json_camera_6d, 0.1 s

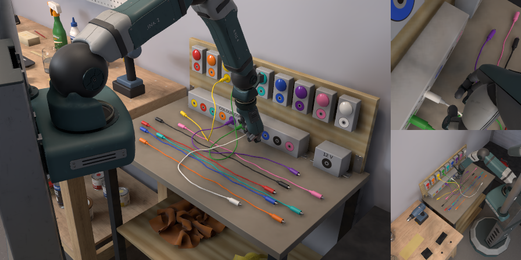R 165 7 1457, -22 36 91, 50 84 -21, 8, tips 18 31 107, 18 63 108, 6 43 74. Base. Camera 1656, -1 -86 -51
{"arm": {"position": [0.165, 0.007, 1.457], "rotation": [0.836, -0.412, 0.363, 0.503, 0.839, -0.207], "gripper": 0.008, "thumb": [0.018, 0.031, 0.107], "index": [0.018, 0.063, 0.108], "middle": [0.006, 0.043, 0.074]}, "base": [0.000, 0.000, 0.000]}

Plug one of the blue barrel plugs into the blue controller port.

{"arm": {"position": [0.130, -0.018, 1.419], "rotation": [0.765, -0.491, 0.418, 0.592, 0.791, -0.154], "gripper": 0.008, "thumb": [0.018, 0.031, 0.107], "index": [0.018, 0.063, 0.107], "middle": [0.006, 0.044, 0.074]}, "base": [0.000, 0.000, 0.000]}
